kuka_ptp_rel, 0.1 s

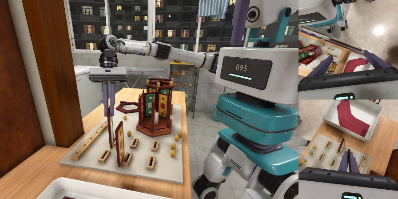R joints 103 18 -99 49 -60 78 -50, 633 -83 205, 9 39 -92, 98 -19 1, 7. L joints 160 36 -116 90 -35 110 -129, 330 200 455, 0 0 -100, 0 100 0, 128. Torso joints 366. Base. Camera 645 440 442, -28 -90 -34, -95 30 1

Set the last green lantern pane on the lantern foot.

R: PTP_REL {A1 0.02, A2 1.13, A3 0.57, A4 1.78, A5 0.21, A6 1.18, A7 -2.99}
R: GRIP(0.5)
